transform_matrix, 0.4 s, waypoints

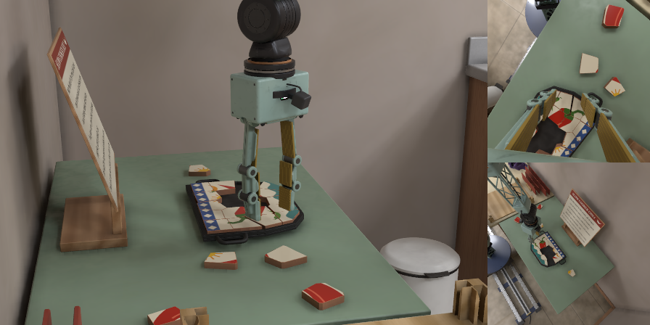R 603 98 70, -1 0 -100, 22 97 0, 68. Base. Camera -148 1086 539, 61 -74 -30, -77 -63 -1
matrix: -0.975 0.223 -0.007 0.603 0.223 0.975 0.003 0.098 0.007 0.002 -1.000 0.070; gripper: 0.068
base: 0.000 0.000 0.000

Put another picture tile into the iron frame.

matrix: -0.975 0.223 -0.003 0.602 0.223 0.975 0.001 0.097 0.003 0.001 -1.000 0.070
base: -0.071 0.060 0.000
